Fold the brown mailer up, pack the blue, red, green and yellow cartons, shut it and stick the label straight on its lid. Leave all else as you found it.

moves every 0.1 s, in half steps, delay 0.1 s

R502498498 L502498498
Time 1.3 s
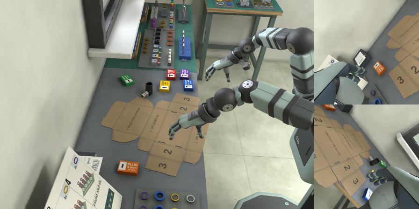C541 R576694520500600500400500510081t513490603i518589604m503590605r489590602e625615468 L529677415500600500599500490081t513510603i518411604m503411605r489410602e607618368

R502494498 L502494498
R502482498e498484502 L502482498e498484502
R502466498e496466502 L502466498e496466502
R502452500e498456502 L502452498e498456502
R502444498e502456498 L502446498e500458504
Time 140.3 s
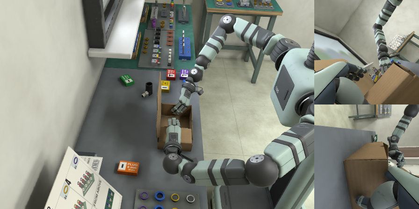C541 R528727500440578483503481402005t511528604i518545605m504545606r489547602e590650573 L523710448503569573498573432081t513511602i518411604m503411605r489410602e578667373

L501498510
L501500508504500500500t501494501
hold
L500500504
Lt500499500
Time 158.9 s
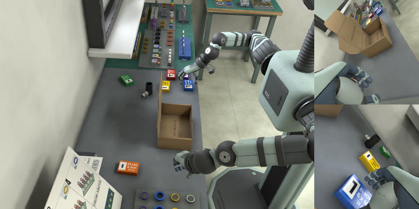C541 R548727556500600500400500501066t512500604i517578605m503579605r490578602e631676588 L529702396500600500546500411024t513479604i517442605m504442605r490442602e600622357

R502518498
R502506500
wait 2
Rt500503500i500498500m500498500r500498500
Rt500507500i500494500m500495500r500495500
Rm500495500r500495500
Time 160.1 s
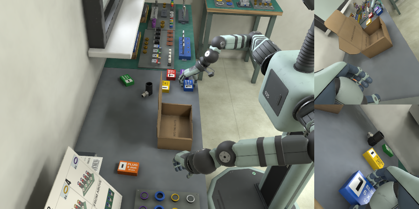C541 R549731556500600500400500501048t513509604i517570605m503571605r490570602e633678587 L529702396500600500546500411024t513479604i517442605m504442605r490442602e600622357

Ri501500500m499500500r499500500
Rt500506500i500498500r499500500
Rt501512499i499495500m500499500
Rt501514498i499493499m501497499r501498500
Rt500511499
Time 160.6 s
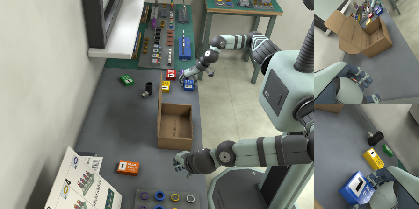C541 R549731556500600500400500501047t513510605i518569605m503570605r489569602e633678587 L529702396500600500546500411024t513479604i517442605m504442605r490442602e600622357

Rt500511498i500492499m500495499
Rt500511499m500496500
Rr500498500
hold
R502492498
R500462498
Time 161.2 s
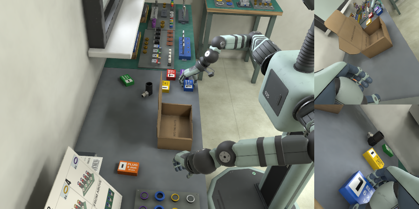C541 R549731556500600500400500501045t513510605i518568605m503568605r490568602e633678587 L529702396500600500546500411024t513479604i517442605m504442605r490442602e600622357

R500430498
R502412498e471460511
R501412492e466450512
R491422471500492500500e450450510
R480434445500484500500e431446506
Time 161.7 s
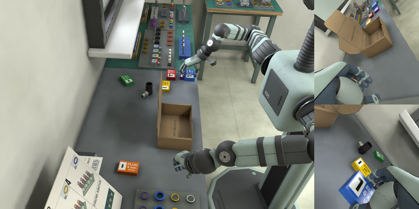C541 R548712555499600500400499501045t513510605i518568605m503568605r490568602e628670589 L529702396500600500546500411024t513479604i517442605m504442605r490442602e600622357

R467460420500478498500
R459486399500472500500
R458500391500470500500
R460502389500474500500
R463502387498482500500
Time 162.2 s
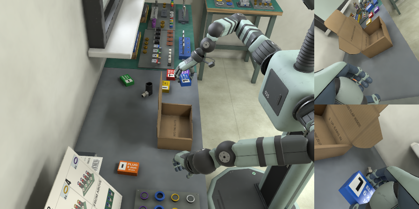C541 R538706531500600501402500478045t513510605i518568605m503568605r490568602e605655588 L529702396500600500546500411024t513479604i517442605m504442605r490442602e600622357

R469502386498490500500
R475500384500500502500
R481500383500508502500e381448398
R486500380498516500500
R490500380498522500500e405432346
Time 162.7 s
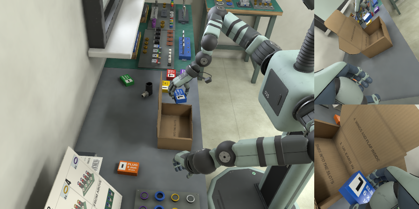C541 R531706501500600500403500476045t513510605i518568605m503568605r490568602e575638569 L529702396500600500546500411024t513479604i517442605m504442605r490442602e600622357

R492500380498526502500e432420325
R491500382500528502500e457430318
R491502384500528500500e481448319
R492508390500524500500e497468335
R497530425500516500500e500496379
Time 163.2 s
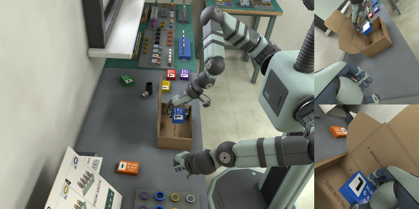C541 R527707470500600501400500501045t513510605i518568605m503568605r490568602e559621525 L529702395500600500546500411024t513479604i517442605m504442605r490442602e600622357

R500546464498508500500e494520431
R501536492
hold
R502498502500500502500t499512498i501493500
hold
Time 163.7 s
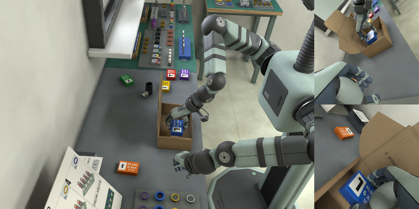C541 R526714462500600500400500506045t513510605i518568605m503568605r490568602e558622507 L529702396500600500546500411024t513479604i517442605m504442605r490442602e600622357

hold
R502518502
R504538504500502500500
R506548505
R504544504
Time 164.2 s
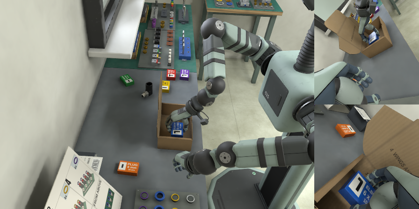C541 R526719462500600500400500507045t512510604i519568605m503568605r490568602e557625506 L529702395500600500546500411024t513479604i517442605m504442605r490442602e600622357

R504540502
R504536502t501512499r499498500
R504526502
R504520502
R502510502
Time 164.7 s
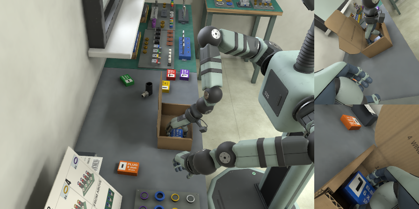C541 R527729462500600500400500507045t512510604i519568605m503568605r489568602e555632502 L529702395500600500546500411024t513479604i517442605m504442605r490442602e600622357

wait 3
Rt501506500i500497500m500499500r500499500
Rt500501500i500501500m500500501r500501500
Rt500499500m500501500
Ri500501500m500501500
Rt500499500i500501500m500501499r500501500
Rt500499500i500501500m500502500r500502500
Rt500495500i500505500m500505500r500506500
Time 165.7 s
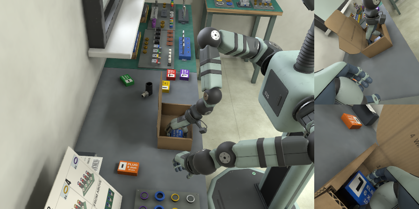C541 R527730462500600500400500507049t513508604i519570605m503570605r489569602e555633502 L529702395500600500546500411024t513479604i517442605m504442605r490442602e600622357

Rt500493500i500508500m500508500r500508500
Ri499507500m500506500r501507500
Rt500497500
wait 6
R502500504
hold
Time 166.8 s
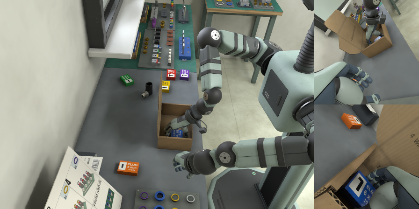C541 R527730462500600500400500507063t512501604i518577605m503577605r490578602e555633502 L529702395500600500546500411024t513479604i517442605m504442605r490442602e600622357

hold
hold
R502462502t500498500i500501500m500502500r500501500
R502424502m500503500
R502408504m500502500e521444531
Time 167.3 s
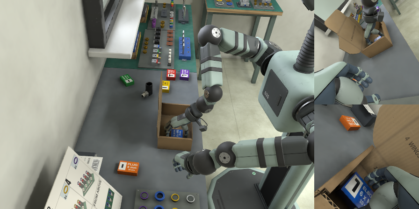C541 R527725463500600500400500507065t512500604i518578605m503578605r489578602e555631503 L529702395500600500546500411024t513479604i517442605m504442605r490442602e600622357

R505412513i500501500e519448540
R507430545500492500500
R509450580500482500500
R512474608500476500500
R514488620500474500500
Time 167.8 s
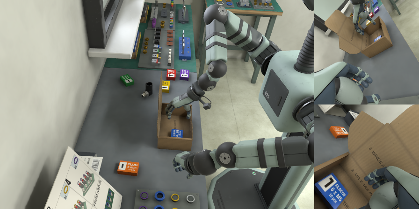C541 R528707474500600500400500499067t512499604i518579606m503579605r489579602e561617519 L529702395500600501546500411024t513479604i517442605m504442605r490442602e600622357

R516496625500472500500e548530677
R516496625500474500500e570552681
R514498624502476500500e589570669
R512498626502480500500
R508500626
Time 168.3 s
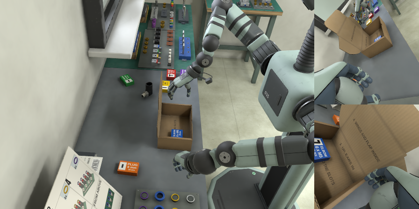C541 R532706507500600500403500475067t512499604i518579606m503579605r489579602e576626565 L529702396500600500546500411024t513479604i517442605m504442605r490442602e600622357

R502502623
R496502622502508500500
R492502622502516500500
R490504624502520498500
R490504624500522498500
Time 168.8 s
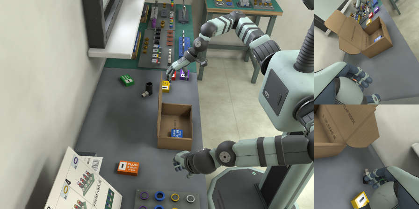C541 R531707539500600500402499479067t512499604i518579606m503579605r489579602e603651588 L529702396500600500546500411024t513479604i517442605m504442605r490442602e600622357

R488504621502524500500
R488504619502524500500e530536503
R488506619502524500500e526518503
R491514612502524500500
R493536582502518500500
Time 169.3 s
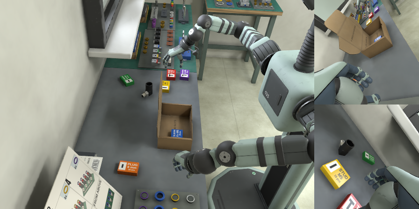C541 R527709571500600500400500500067t512499604i518579606m503579605r489579602e613665590 L529702396500600500546500411024t513479604i517442605m504442605r490442602e600622357

R496554548502510500500
R499540522
R501514506
hold
hold
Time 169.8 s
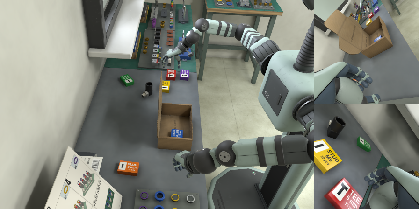C541 R526718581500600500400500507067t512499604i518579606m503579605r489579602e616668589 L529702396500600500546500411024t513479604i517442605m504442605r490442602e600622357

hold
hold
R500496496
R501496494
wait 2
R502498498
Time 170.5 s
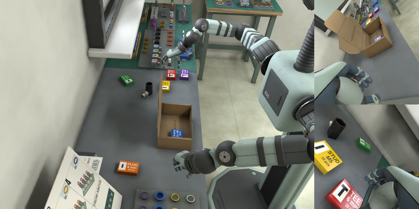C541 R526718580500600501400500507067t512499604i518579606m503579605r489579602e616668589 L529702396500600500546500411024t513479604i517442605m504442605r490442602e600622357

hold
R502508498t500502500r500499500
R504528496t500507501i500497500m500498500
R506542497t500502500i499500500m500499500
R504542496i500499500m500499500
R502538498t500498500
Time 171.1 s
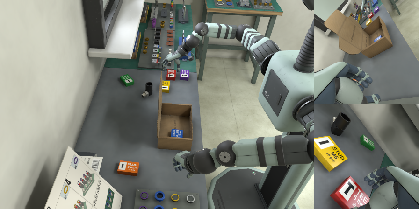C541 R526724580500600500400500507062t512503605i518578606m503578605r490578602e617669589 L529702396500600500546500411024t513479604i517442605m504442605r490442602e600622357

R502536498
R504530498
hold
R502502500
hold
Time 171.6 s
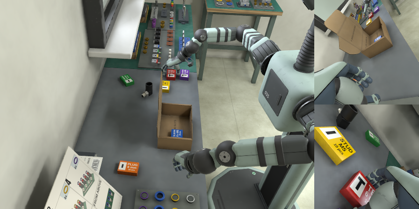C541 R527732580500600500400500507064t512501605i518577606m503578605r490578602e617670589 L529702396500600500546500411024t513479604i517442605m504442605r490442602e600622357

hold
Rt500501500i500498500m500497500r500498500
Rt500503500i500496500m500495500r500496500
Ri500496500r500496500
Rt500503500i500496500m500495500r500496500
Rt500503500i500496500m500495500r500495500
Ri500496500m500495500
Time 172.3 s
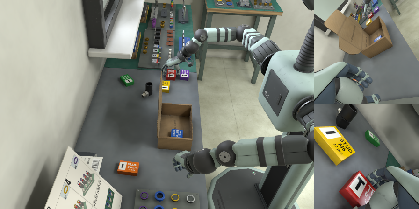C541 R527732580500600500400500507057t512504605i518573606m503573605r490574602e617670589 L529702396500600500546500411024t513479604i517442605m504442605r490442602e600622357

Rt500503500i500496500m500495500r500495500
Rt500503500i500495500m500495500r500495500
Ri500495500m500495500r500495500
Rt500498500i500495500m500499500r500495500
Rt500499500i500499500m500499500r500494500
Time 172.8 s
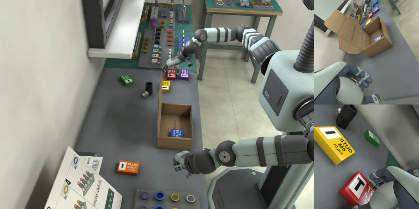C541 R527732580500600500400500507048t512507605i518567606m503567606r490567602e617670589 L529702396500600500546500411024t513479604i517442605m504442605r490442602e600622357

Rt500505500i500499500r500496500
Rt501510499i500496499m500497499r500498499
Rt501513499i500494499r500497499
Rm500497499r500497499
Rt499513499i500493499m500495499r500498500
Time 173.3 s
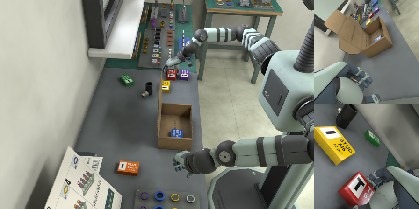C541 R527732580500600500400500507046t513507605i518565605m503565605r489564602e617670589 L529702396500600500546500411024t513479604i517442605m504442605r490442602e600622357

Rt499512499
hold
Rr500497499
R502480498
R502448498
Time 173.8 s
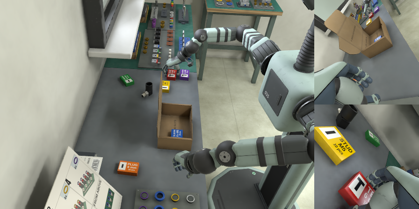C541 R527732580500600500400500507045t513507604i518565605m503564605r489564602e617670589 L529702396500600500546500411024t513479604i517442605m504442605r490442602e600622357

R502420498
R502410496
R504414486
R506420466500494500500
R509438439500488500500
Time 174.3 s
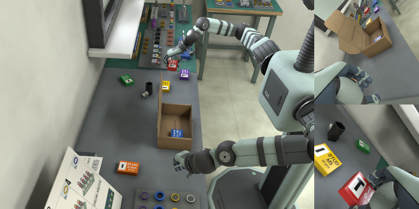C541 R527713579500600500400500507045t513507604i518565605m503564605r489563602e615667590 L529702396500600500546500411024t513479604i517442605m504442605r490442602e600622357

R511466409500482500500
R513490387500478500500
R516500381500476500500
R515502383498476500500
R514502383498476500500
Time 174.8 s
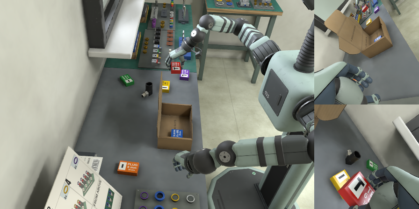C541 R529705555500600501400500490045t513507604i518565605m503564605r489563602e610660589 L529702396500600500546500411024t513479604i517442605m504442605r490442602e600622357

R514500383498478500500
R512500383500482500500
R510502382500488500500
R506500382498498500500t498513499m500497499r501498500
R500500381498512500500
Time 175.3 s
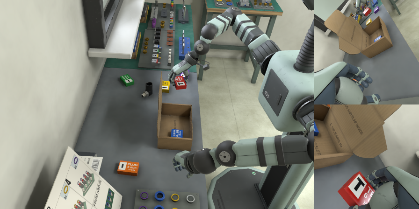C541 R532706524500600501404500474045t513507604i518565605m503564605r489563602e594643583 L529702396500600500546500411024t513479604i517442605m504442605r490442602e600622357

R494500380498524500500
R490502380498532500500
R487506382498540500500
R490518398498538502500
R495538437498524502500
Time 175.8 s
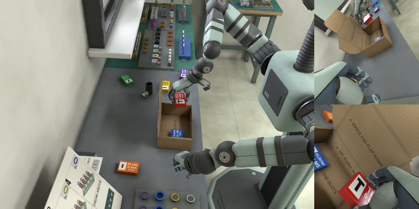C541 R530707494501600501400501496045t512507604i518565605m503565605r490564602e566620546 L529702396500600500546500411024t513479604i517442605m504442605r490442602e600622357

R501544476498510500500
R502526498
Rt501512499
R502498502500500502500
hold
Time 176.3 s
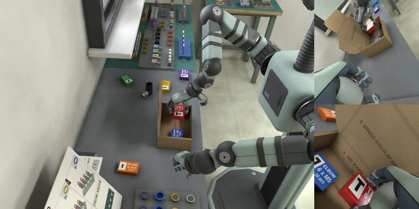C541 R529714485500600500400500508045t512507604i518565605m503565605r490564602e559622530 L529702396500600500546500411024t513479604i517442605m504442605r490442602e600622357

hold
hold
hold
R502498504
R501498506
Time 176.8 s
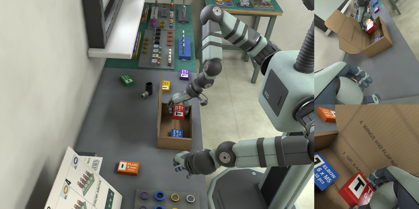C541 R529714485500600500400500507045t513507604i518565605m503565605r490564602e559622529 L529702396500600500546500411024t513479604i517442605m504442605r490442602e600622357

hold
hold
R502502500
R502520500
R500538500e481534494
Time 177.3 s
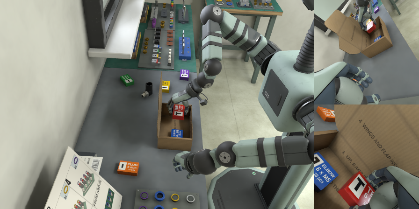C541 R528715486500600500400500507045t513507604i518565605m503565605r490564602e559622530 L529702396500600500546500411024t513479604i517442605m504442605r490442602e600622357

R498546500
R498546500
R500544500
R502538500
R502528500
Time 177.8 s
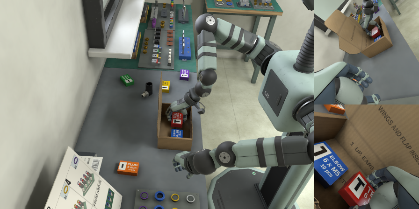C541 R528727485500600500400500508045t513507604i518565605m503565605r490564602e555630527 L529702396500600500546500411024t513479604i517442605m504442605r490442602e600622357

R502520502
R502510502
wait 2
R502502502t500510500i499495500m500498500r500498500
Rt500503500i500498500m500499500r500499500
Rt500499500i500501500m500501500r500501500
hold
Ri500501500m500501500r500502500
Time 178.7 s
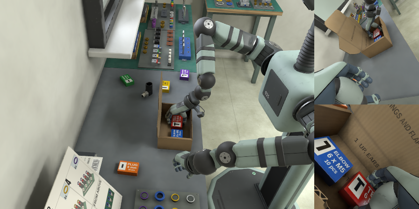C541 R528730485499600500400499507047t513505604i518565605m503565605r490564602e553634526 L529702395500600500546500411024t513479604i517442605m504442605r490442602e600622357

Rt500499500i500502500m500502500
Rt500497500i500504500m500504500r500503500
Rt500493500i500510500m500511500r500508500
Rt500491500i500515500m500515500r500512500
Rt500491500i500514499m500514500
Rt500497500i500511499m500511500
Rt500501500i500501500m500508500
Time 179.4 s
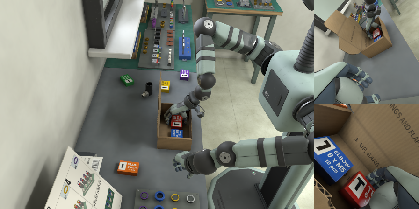C541 R528731485499600500400499507069t513497604i518579605m503577605r490576602e553634526 L529702395500600500546500411024t513479604i517442605m504442605r490442602e600622357

Rt500505500i500496500m500500501
Rt500508501i500492501m500496501
Rt501520501i499487501m500490500
Rt501532498i499481500m500486500
Rt501526499i499487500m500490500
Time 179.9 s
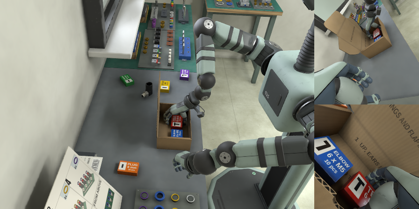C541 R528730485499600500400499507064t513501605i518575605m503580605r490578602e553634526 L529702395500600500546500411024t513479604i517442605m504442605r490442602e600622357

R500504502t500494499i500508499m500503500
Rt500487498i501511499
Rt500485498i501511499m500507500
Rt500487498i500505500m500503500
R506496503i500499500
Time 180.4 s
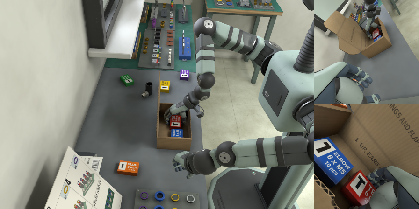C541 R527730485500600500400500507058t512506605i518577605m503576605r490578602e553634526 L529702395500600500546500411024t513479604i517442605m504442605r490442602e600622357

R504464502t500500501i500499501m500503501r500501500
R502426502t500503501i500499500
R502406504m500501500e531442530
R503408512500496500500r500501500
R505426547500488500500
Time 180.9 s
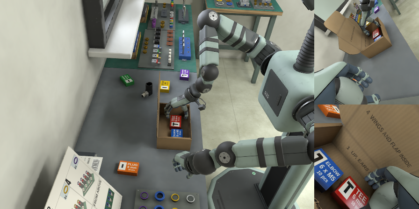C541 R528718485500600500400500507068t512499604i518579605m503580605r490579602e558625529 L529702395500600500546500411024t513479604i517442605m504442605r490442602e600622357

R506450585500480500500
R509474612500472500500
R510490622502470500500e595564674
R510496626502470500500
R507498628502468500500
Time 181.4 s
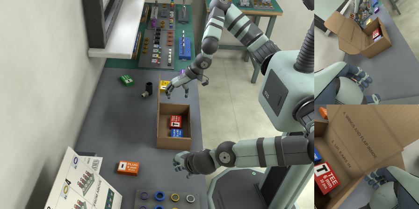C541 R529706504500600500400500491067t512500604i518579605m503579605r490579602e576626564 L529702396500600500546500411024t513479604i517442605m504442605r490442602e600622357

R492498626504468502500
R472500620507470505500
R444504604511474507500
R419506587513480512500
R403506571515484514500
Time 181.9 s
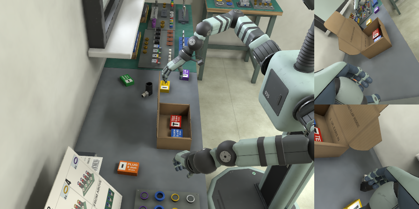C541 R523707538496600503408497462067t512500604i518579605m503579605r490579602e601650587 L529702396500600500546500411024t513479604i517442605m504442605r490442602e600622357

R398504563514488516500
R395504558514488516500
R395506556514488516500
R400514551513490514500
R405524541509492511500
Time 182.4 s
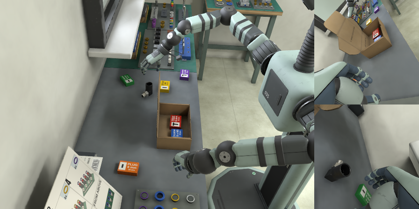C541 R495709556483598514414492450067t512500604i518579605m503579605r490579602e588643580 L529702396500600500546500411024t513479604i517442605m504442605r490442602e600622357

R413538524505496507500
R426546510
R456534501500500502500
hold
R502498498
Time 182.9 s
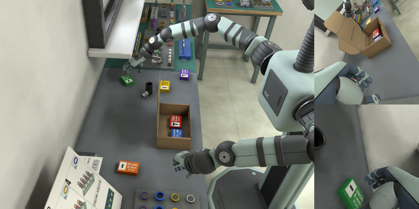C541 R474718563477596518417490446067t512500604i518579605m503579605r490579602e570647567 L529702396500600500546500411024t513479604i517442605m504442605r490442602e600622357

hold
hold
hold
hold
R502498496
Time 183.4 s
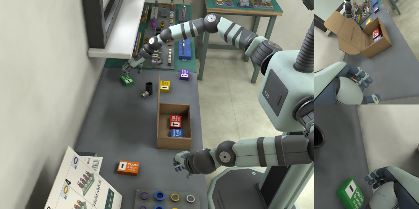C541 R474718563477596517417490446067t512500604i518579605m503579605r490579602e570647567 L529702396500600500546500411024t513479604i517442605m504442605r490442602e600622357

hold
hold
hold
R483512504t500502500i500499500m500498500r500499500
R465528510500502500500
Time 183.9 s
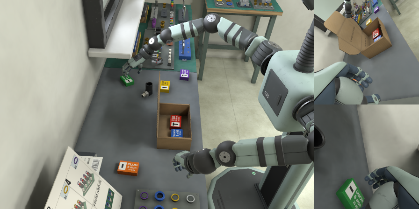C541 R474718563477596517416490446067t512500604i518579605m503579605r490579602e570647567 L529702396500600500546500411024t513479604i517442605m504442605r490442602e600622357

R465538510
R475540507r500499500
R489538505500502502500
R500536500
R504522500
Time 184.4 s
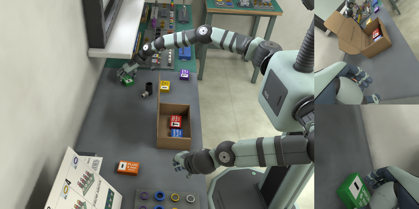C541 R466728565477596518416490447064t513501604i518578605m503578605r490578602e562657559 L529702396500600500546500411024t513479604i517442605m504442605r490442602e600622357

hold
hold
hold
Rt501503500i500497500m500498500r500498500
Rt501506500i500494500m500495500r500495500
Ri500494500m500495500
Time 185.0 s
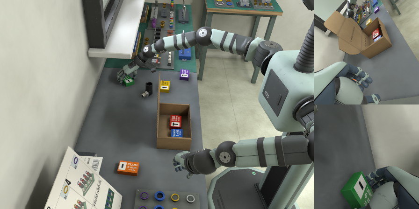C541 R466730565477596518416489447063t512501604i518576605m503577605r490577602e562659558 L529702396500600500546500411024t513479604i517442605m504442605r490442602e600622357

Rt501507500i500494500m500495500r500495500
Rt500507500i500494500m500495500r500495500
Rt500507500i500494500m500495500r500495500
Rt501507500i500495500m500495500r500495500
Rt501507501i500501500m500495500r500495500
